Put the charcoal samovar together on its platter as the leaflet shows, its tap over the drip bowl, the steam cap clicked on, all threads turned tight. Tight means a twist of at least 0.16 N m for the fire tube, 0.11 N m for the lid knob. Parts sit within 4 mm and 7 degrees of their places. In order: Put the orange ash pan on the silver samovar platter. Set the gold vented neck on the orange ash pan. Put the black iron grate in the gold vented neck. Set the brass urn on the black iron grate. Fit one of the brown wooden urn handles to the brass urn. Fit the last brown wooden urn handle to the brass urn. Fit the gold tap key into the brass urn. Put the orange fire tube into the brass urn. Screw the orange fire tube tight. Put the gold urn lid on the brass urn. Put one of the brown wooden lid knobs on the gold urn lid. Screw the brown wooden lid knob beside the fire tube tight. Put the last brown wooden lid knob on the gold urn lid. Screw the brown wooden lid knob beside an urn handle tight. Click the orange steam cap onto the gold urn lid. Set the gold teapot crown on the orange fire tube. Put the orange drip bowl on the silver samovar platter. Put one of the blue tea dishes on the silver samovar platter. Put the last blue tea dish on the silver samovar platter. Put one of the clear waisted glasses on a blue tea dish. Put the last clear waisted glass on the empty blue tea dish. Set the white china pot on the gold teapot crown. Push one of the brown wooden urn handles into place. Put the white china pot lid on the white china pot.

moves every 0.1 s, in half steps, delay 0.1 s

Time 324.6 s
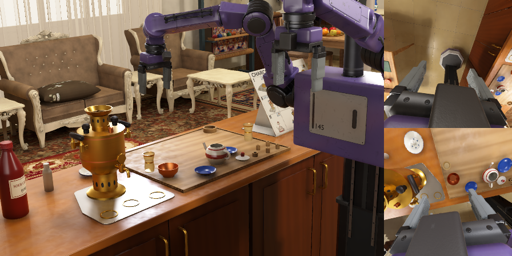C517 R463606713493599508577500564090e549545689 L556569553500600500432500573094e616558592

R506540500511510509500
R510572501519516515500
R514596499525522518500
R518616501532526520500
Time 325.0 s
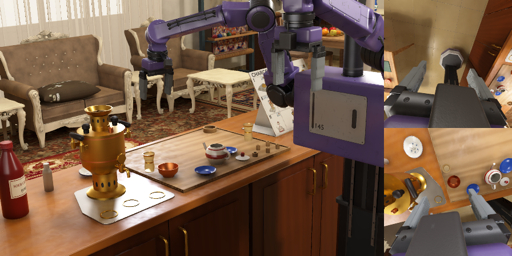C517 R464612713489598514580500560090e551542693 L556569554500600500432500573094e617558592

R520624502534530521500
R523628506538530521500e500560394
R523628508538530519500e491562406
R525628506539530517500e482564421
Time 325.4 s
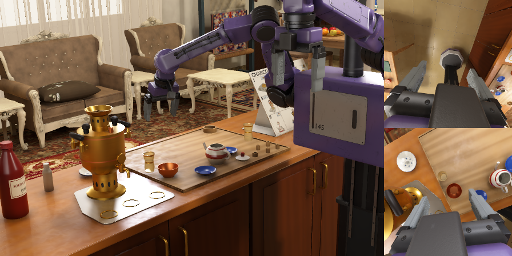C517 R467631713482592534588500547090e553549678 L556569553500600500432500573094e617558592

R524628504539530517500e473570430
R524628502537530515500e465578434
R524622502535526513500e461582441
R518606503527520510500e461570457
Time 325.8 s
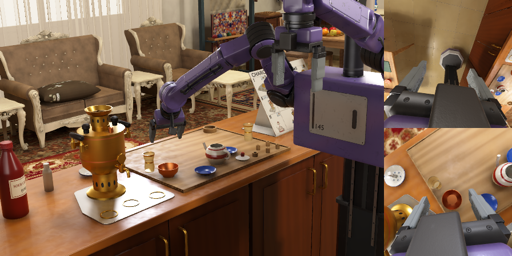C517 R471651714482581556595500531090e549559666 L556569553500600500432500573094e616558592

R512586501519514507500e464554475
R506562502e469534492
R504542500e478518500
R502524500
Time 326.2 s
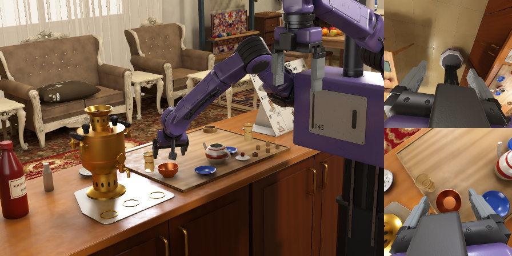C517 R472665714484574565597500524090e543569661 L556569553500600500432500573094e616558592

hold
hold
hold
hold
hold
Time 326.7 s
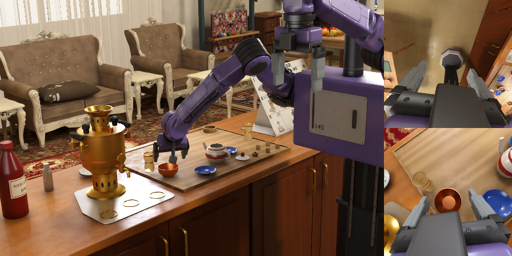C517 R473667714484574565597500524090e541570661 L556569553500600500432500573094e617558592

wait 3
R496512502e486502507
R490526503e475506512
R490542505
R490550503
R496550502
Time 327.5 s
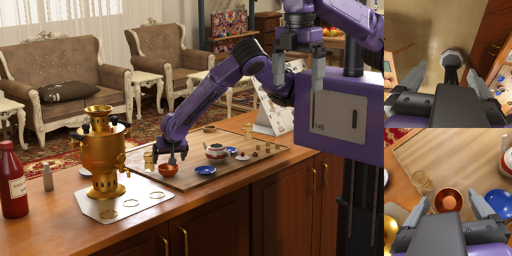C517 R472670715484574565597500524090e539571662 L556569553500600500432500573094e617558592

R498544500
R500536500
R500526500
R500516500
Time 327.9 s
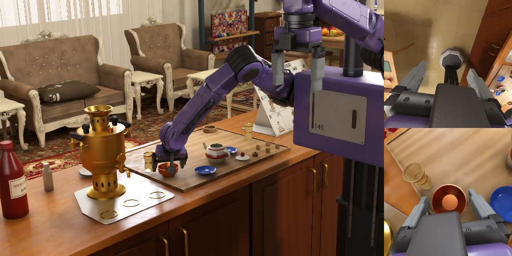C517 R471677715484574565597500524090e535576661 L556569553500600500432500573094e617558592

hold
hold
R500500500500500500497
hold
